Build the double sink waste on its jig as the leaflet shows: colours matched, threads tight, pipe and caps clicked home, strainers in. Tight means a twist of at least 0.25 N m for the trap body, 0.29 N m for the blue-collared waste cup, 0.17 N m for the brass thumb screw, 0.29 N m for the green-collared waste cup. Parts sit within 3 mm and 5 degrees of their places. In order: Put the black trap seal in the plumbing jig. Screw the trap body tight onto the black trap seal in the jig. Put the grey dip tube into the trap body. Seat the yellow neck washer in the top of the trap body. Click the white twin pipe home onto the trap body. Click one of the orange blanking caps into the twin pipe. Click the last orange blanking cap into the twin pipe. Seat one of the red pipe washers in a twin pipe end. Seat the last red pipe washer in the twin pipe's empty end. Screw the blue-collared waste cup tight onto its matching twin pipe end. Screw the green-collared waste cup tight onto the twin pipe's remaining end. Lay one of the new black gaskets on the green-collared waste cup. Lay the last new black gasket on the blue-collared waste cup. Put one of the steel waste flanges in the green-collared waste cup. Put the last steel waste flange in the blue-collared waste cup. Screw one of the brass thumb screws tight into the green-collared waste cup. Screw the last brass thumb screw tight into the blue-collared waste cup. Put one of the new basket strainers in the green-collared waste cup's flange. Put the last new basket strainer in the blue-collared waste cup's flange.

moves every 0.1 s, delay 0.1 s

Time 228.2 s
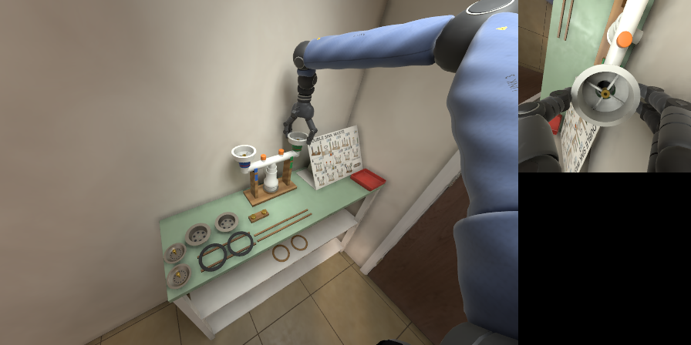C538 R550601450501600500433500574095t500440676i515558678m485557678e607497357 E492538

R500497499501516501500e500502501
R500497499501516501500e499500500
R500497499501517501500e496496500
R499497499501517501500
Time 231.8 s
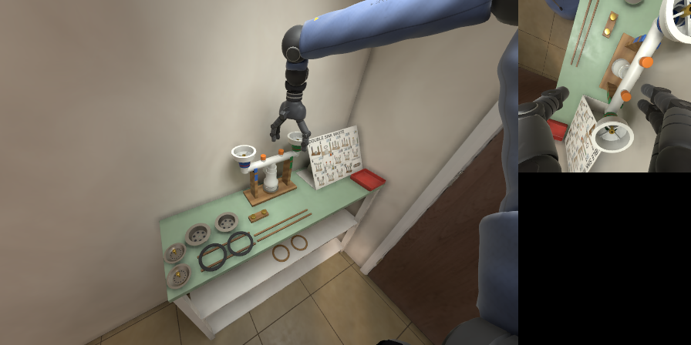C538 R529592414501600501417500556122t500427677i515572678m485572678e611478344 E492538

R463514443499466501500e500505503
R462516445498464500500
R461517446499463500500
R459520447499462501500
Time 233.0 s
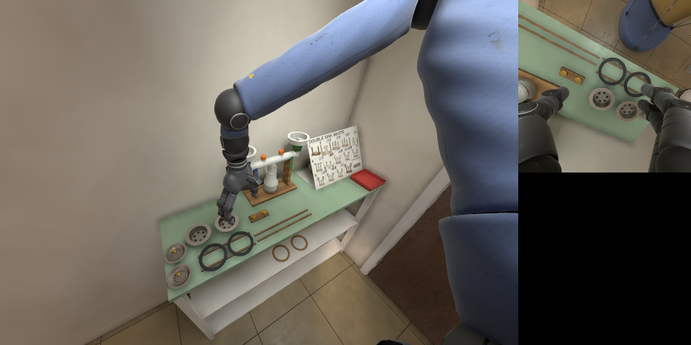C538 R480625352500600500449500414122t500427677i515572678m485572678e572482358 E492538

R460544468500470501500
R461547472500472501500e443531517
R462548476500475501500e444533515
R466547480500479501500e450536513
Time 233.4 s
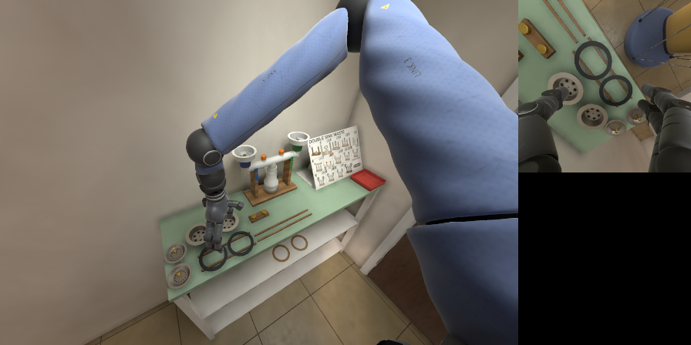C538 R464645340501600500489500401122t500427677i515572678m485572678e546493365 E492538

R470543485500484501500e458535510
R478534490500490501500
R485523493500495501500
R492511496
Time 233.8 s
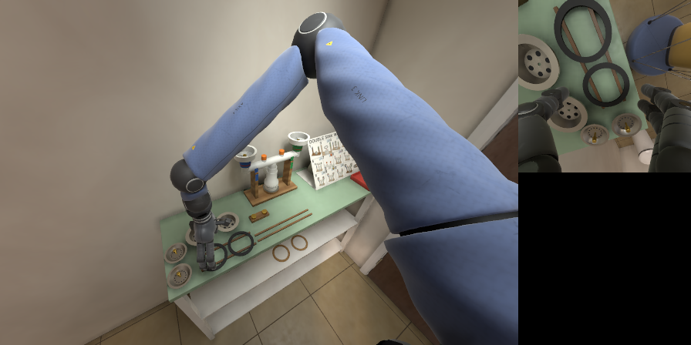C538 R454660335500600499507499400122t500427677i515572678m485572678e532505368 E492538

R497503498
hold
hold
hold
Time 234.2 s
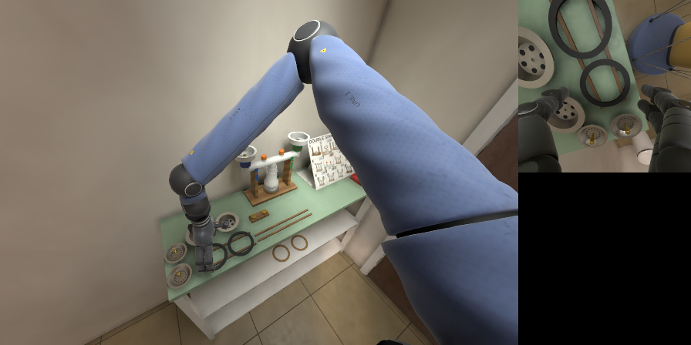C538 R453661335500600499507499400122t500427677i515572678m485572678e531506368 E492538

hold
hold
R499499499
hold
R500500500
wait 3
R500511498501499500500
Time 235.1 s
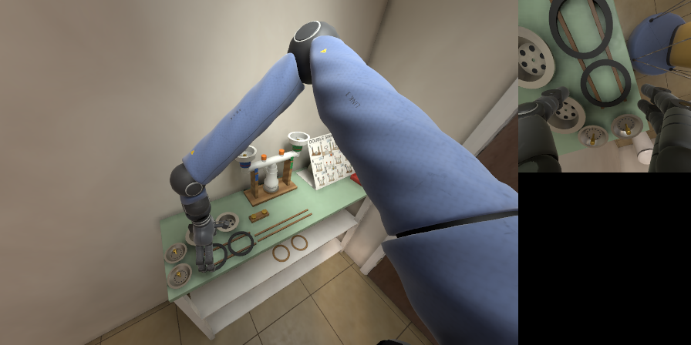C538 R454662335500600499507499400122t500427677i515572678m485572678e531506368 E492538

R501523498
R501525499e491520504
R500520500
R499511499
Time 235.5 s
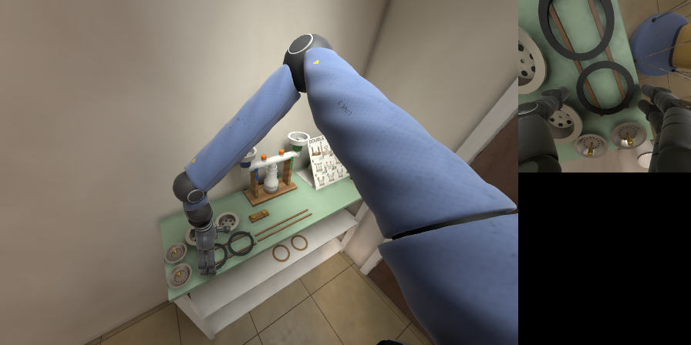C538 R454670335500600500508500400122t500427677i515572678m485572678e528514370 E492538

hold
hold
hold
hold
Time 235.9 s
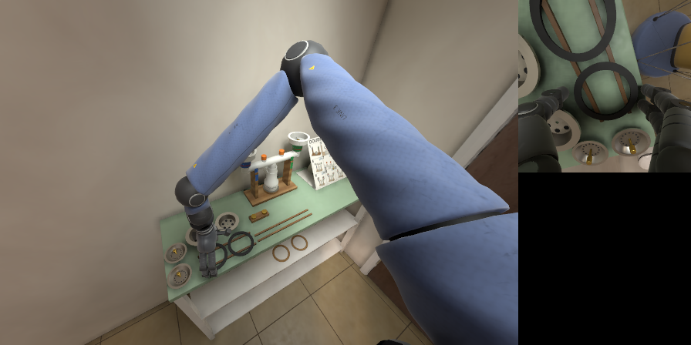C538 R454672335500600500508500400122t500427677i515572678m485572678e528514371 E492538

hold
hold
R499500499500499499500
R499501499
R499502499
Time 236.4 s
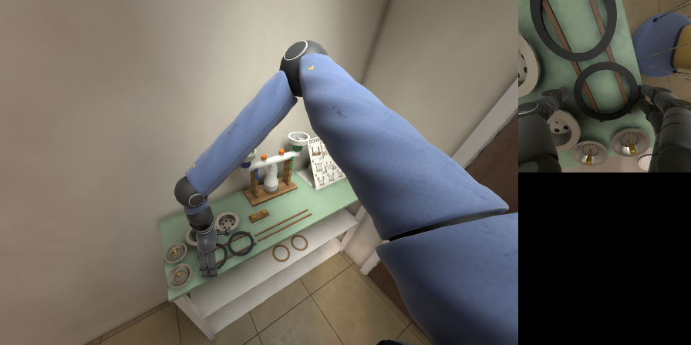C538 R454673335500600500509500400122t500427677i515572678m485572678e527515370 E492538

R500503499
R500502499
R499499499
hold
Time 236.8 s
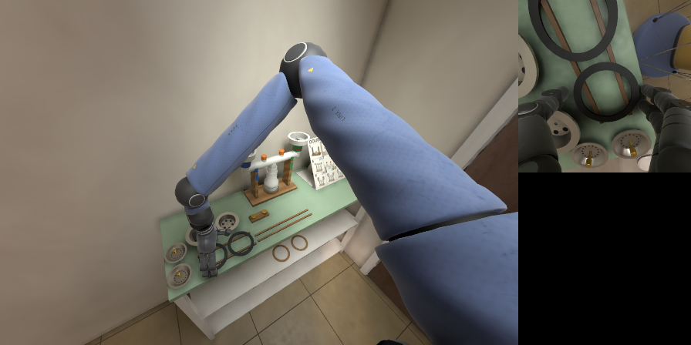C538 R454673335500600499508499400123t500427677i515572678m485572678e527515371 E492538

hold
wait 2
R500499499
hold
hold
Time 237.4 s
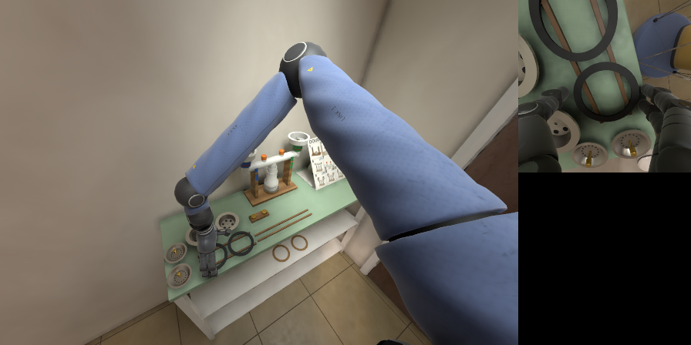C538 R454673335500600500509500400123t500427677i515572678m485572678e527515371 E492538

R499498498
hold
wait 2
Rt500509500i500491500m500492500
Rt500512500i500488500m500488500
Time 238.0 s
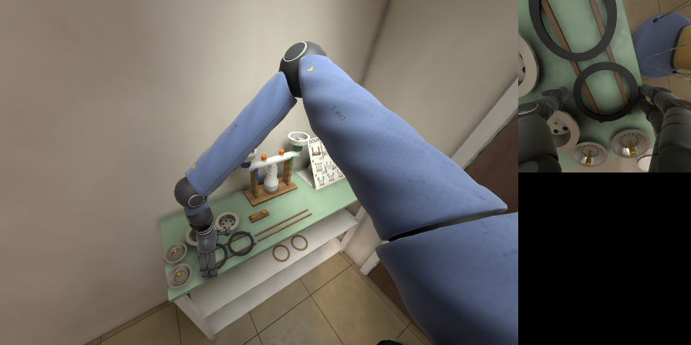C538 R454673335500600500509500400122t500427677i515572678m485572678e527515370 E492538

Ri500488500m500488500
Rt500504500i500499500m500495500
Rt500497500i500499500m500500501
Rm500501500
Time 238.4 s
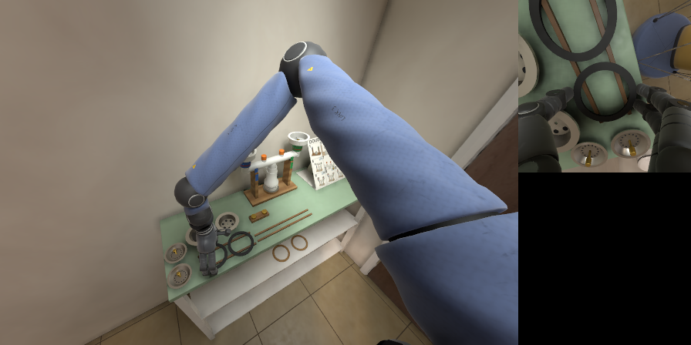C538 R454673335500600500509500400106t500435677i515563678m485563678e527515370 E492538

Rt500501500i500495500m500497500
Rt500502500m500496500
Rt500503500i500495500m500496500
Rt500504500m500496500
hold
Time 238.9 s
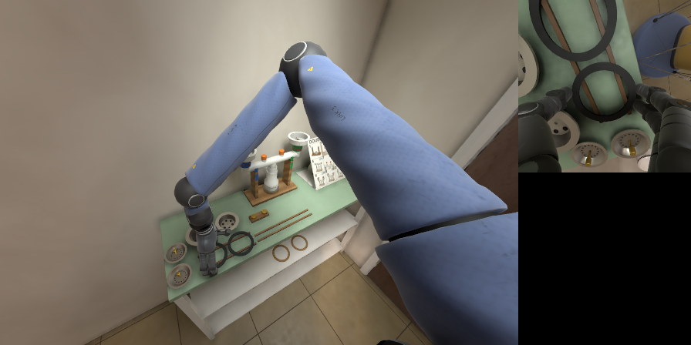C538 R454673335500600500509500400106t500432677i515561678m485562678e527515370 E492538

R500494499
R500485499
R504478503500499500500
R511474508500496500500
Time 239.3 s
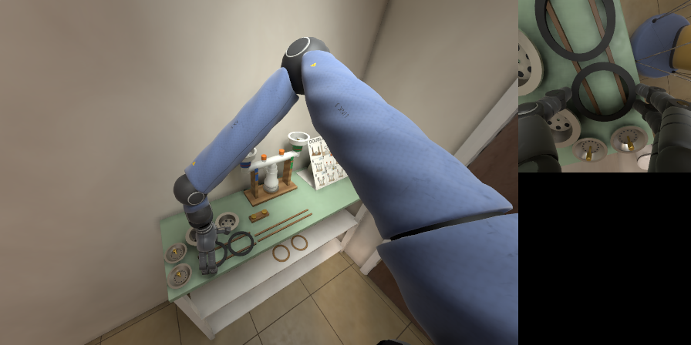C538 R455668335500600500509500400107t500432676i515561678m485562678e530511370 E492538

R521468515500492500500e532471495
R531459523500488499500e545461492
R536453529500485499500e553459488
R538453531500483500500e556460485
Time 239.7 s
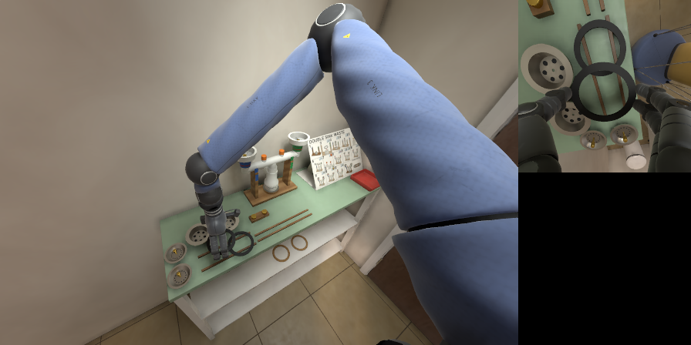C538 R467651345500600500526500403107t500432676i515561678m485562678e548495366 E492538

R539454532500481500500e556463482
R539455534500480499500e554466480
R539457535500479499500e550470478
R539458536500478499500e547472476
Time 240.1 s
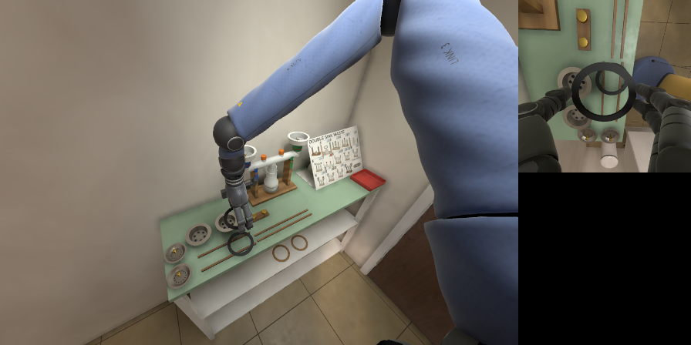C538 R484632360500600500553500415107t500432676i515561678m485562678e571479357 E492538

R540459537500478499500e544475475
R540460539500477499500e545486480
R539462541500477499500e554509491
R540465543501478499500e554522497
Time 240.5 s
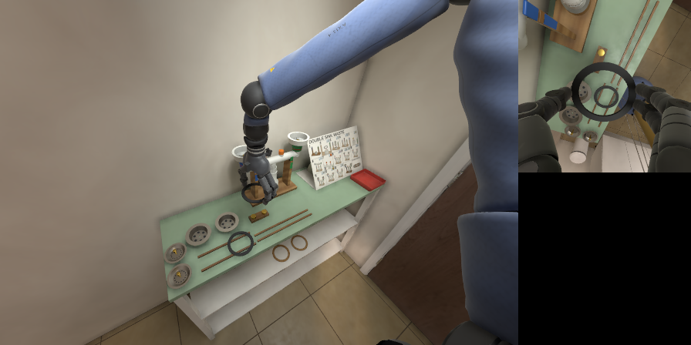C538 R502615378499600500579500439107t500432676i515561678m485562678e594474349 E492538

R540467544501478499500e544518495
R539467545500478499500e529505491
R537469545500479498500e523507494
R537471547501480498500e517506496
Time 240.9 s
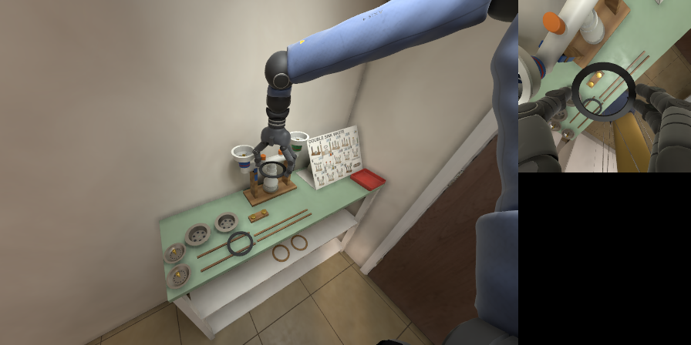C538 R519601397499600499595501468107t500432676i515561678m485562678e609479345 E492538

R538475550501481499500e508499496
R537477553501481499500e498494497
R536480554501483499500e491495501
R534483555501485499500e485497505
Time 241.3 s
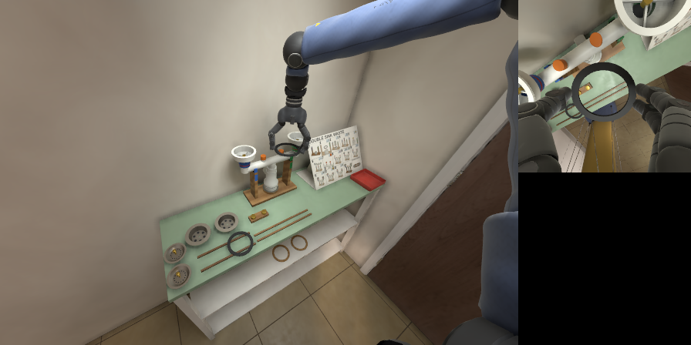C538 R535592420499600499600501495107t500432676i515561678m485562678e610477343 E492538

R531486555502486499500
R527490553502489498500
R520493545502492498500e481514519
R513496533501496499500e487518518
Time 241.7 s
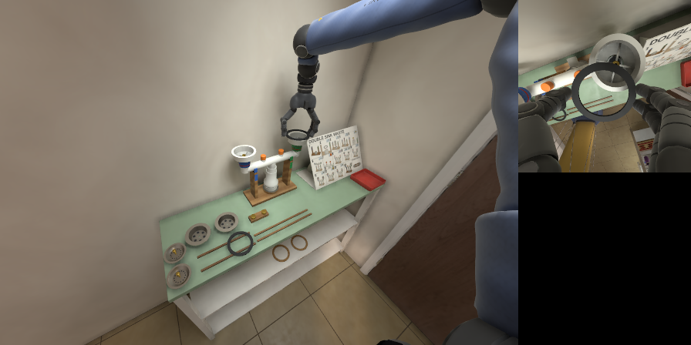C538 R548588443499600499599501513107t500432676i515561678m485562678e603478348 E492538

R507499519501498499500e491513512
R502499507
hold
hold
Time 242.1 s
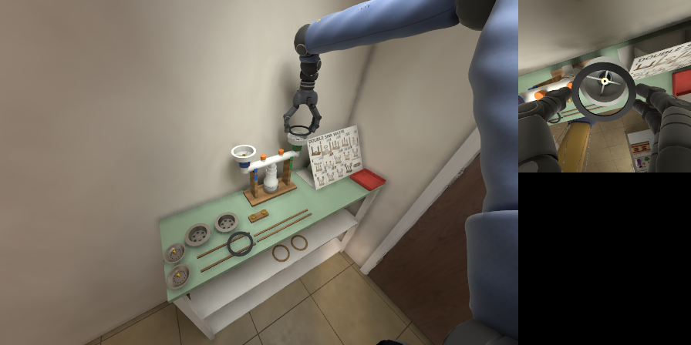C538 R550588448500600500599500515107t500432676i515561678m485562678e601481350 E492538

hold
R499499499
hold
hold
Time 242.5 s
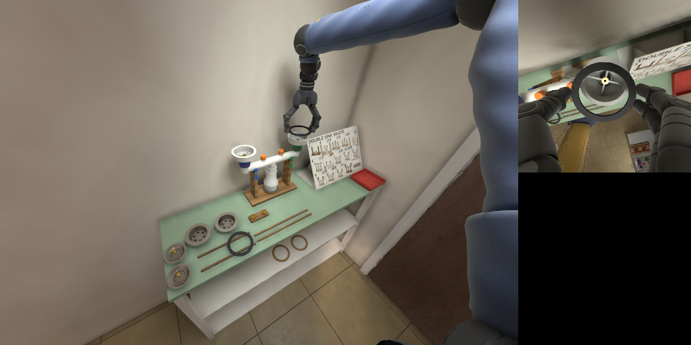C538 R550588448500600500599500515107t500432676i515561678m485562678e601481350 E492538

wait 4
R499498498
hold
hold
hold
R499506503501500502500
R500513507501500503500
R502515506
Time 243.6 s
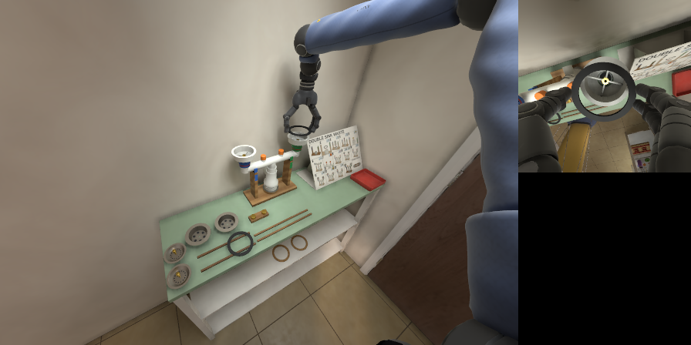C538 R550590449498600501599502515107t500432676i515561678m485562678e603483351 E492538

R500511502
R498505499501500500500
hold
hold
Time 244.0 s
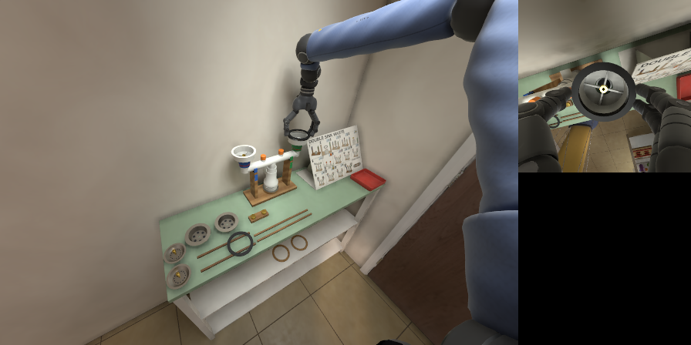C538 R550594450497600501599503514107t500432676i515561678m485562678e603485351 E492538

hold
Rt500503500i500497500m500498500
Rt500501500i500499500m500499500
Rt500499500i500501500m500501500
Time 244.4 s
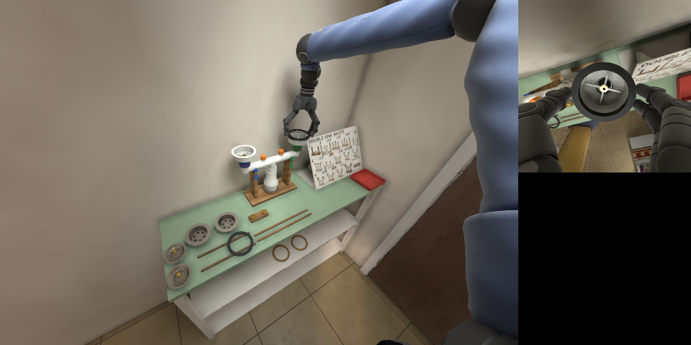C538 R550594450497600501599503514108t500431676i515561678m485562678e603485352 E492538

Rt500498500i500502500m500502500
Rt500497500i500504500m500504500
Rt500496500i500505500m500505500
Rt500496500i500509500m500508500
hold
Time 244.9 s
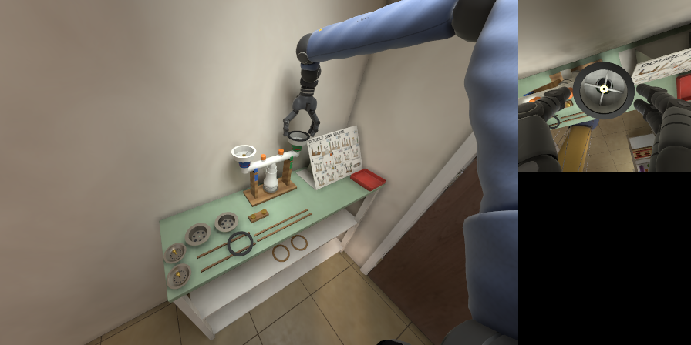C538 R550594450497600501599503515115t500428676i515566678m485566678e604485352 E492538

Rt500499500
hold
Rt500501500
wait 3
R498490497t500499500
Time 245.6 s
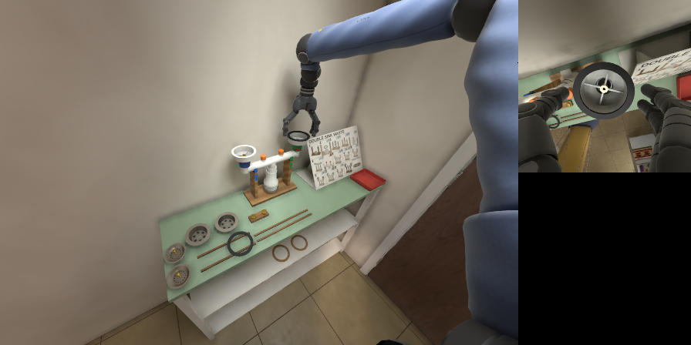C538 R550594450497600501599503515122t500427676i515572678m485571678e604485352 E492538

R497483494500501500500
R493482483500503500500
R488486470500505500500
R482493459500509500500
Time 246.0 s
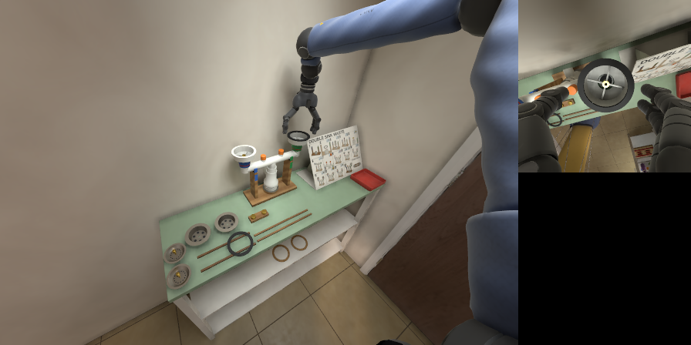C538 R548589445497600501599503511122t500426676i515572678m485571678e607481348 E492538

R479500453499512500500
R476509450499515500500e517504494
R474516449498517500500e515507497
R472523450498520501500e513513502
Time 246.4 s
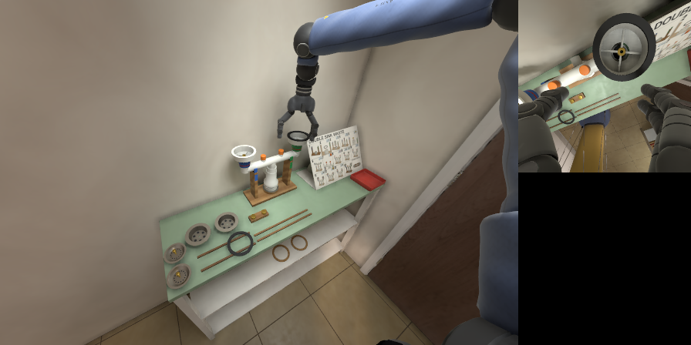C538 R539590426498600502600502492122t500426676i515572678m485571678e615482344 E492538

R472529451498522501500
R472534452498524500500
R471536454498525500500
R470539455499526501500e497523515
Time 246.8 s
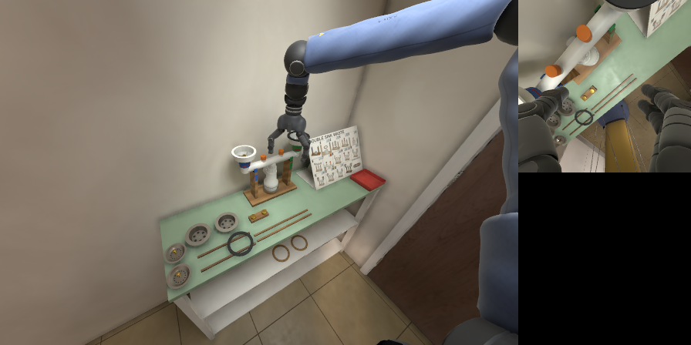C538 R528604405499600501591502459122t500426676i515572678m485571678e617489348 E492538

R470541456499527501500e493524517
R469541458498528501500e488525519
R468542459498528500500
R467542460499527500500
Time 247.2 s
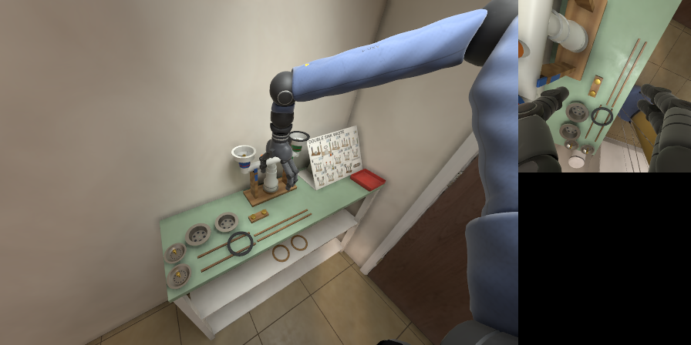C538 R515622387499600501567501425122t500426676i515572678m485571678e611498356 E492538

R467541461499526500500
R466541461499525501500e472530523
R465541461500524501500e467529522
R464539461500522500500
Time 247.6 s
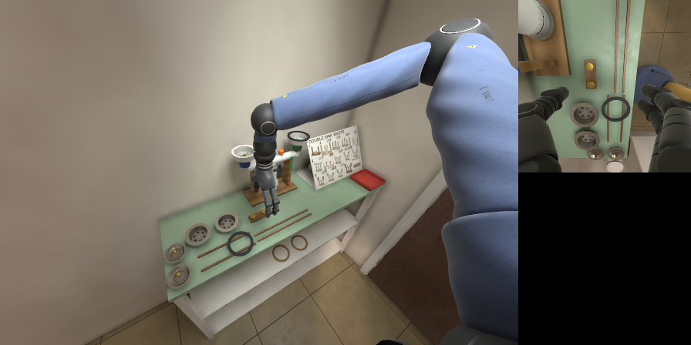C538 R501640370500600500533500406122t500426676i515572678m485571678e597510366 E492538

R463537462499520500500
R464533466500517501500
R467528469500513501500e462526514
R475520475500507500500
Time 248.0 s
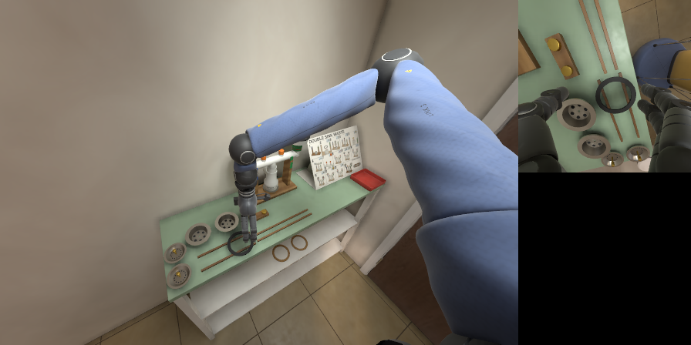C538 R486656355500600500505500400122t500426676i515572678m485571678e578522374 E492538

R483513483500503500500
R491506491
R497501497
hold
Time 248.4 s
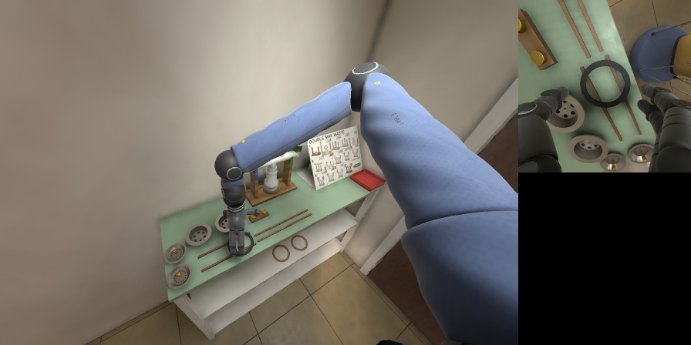C538 R480662349500600500501500400122t500426676i515572678m485571678e571526376 E492538

hold
hold
hold
hold
hold
